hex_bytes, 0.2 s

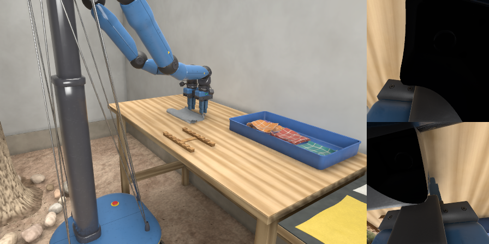R 121 445 1500, 0 100 0, 84 0 54, 13. L 56 450 1595, 0 100 1, -84 0 -54, 13. Base. Camera 478, 0 32 95, 100 -1 0

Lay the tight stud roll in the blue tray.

7FA7F879A800800800DB97FB8087B6800800800DCA800800800
